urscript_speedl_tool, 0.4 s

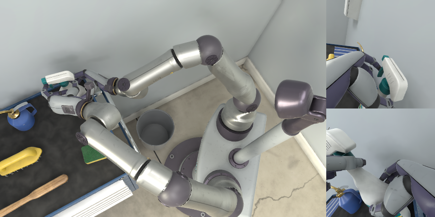R -288 1095 430, -82 40 -42, -45 0 89, 50, tips 16 12 137, 25 79 138, 6 79 138, -14 78 134. L -306 994 412, -28 55 79, 95 3 32, 42, tips 16 -7 137, 26 -95 138, 5 -36 98, -11 -31 88. Camera 1200, 4 95 32, 100 -5 0

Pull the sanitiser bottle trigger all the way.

speedl(in_tool([0.000, 0.000, 0.000, 0.00, 0.00, 0.00]), a=5) # right
rq_move(121) # right
set_thumb([0.000, -0.050, 0.005]) # right
set_index([0.000, 0.029, 0.005]) # right
set_middle([0.000, 0.019, 0.005]) # right
set_ring([0.000, 0.016, 0.003]) # right
speedl(in_tool([0.003, 0.000, -0.133, 0.00, 0.00, 0.00]), a=5) # left
rq_move(136) # left
set_thumb([0.000, 0.002, 0.000]) # left
set_index([0.000, -0.002, 0.000]) # left
set_middle([0.000, 0.000, 0.000]) # left
set_ring([0.000, 0.000, 0.000]) # left
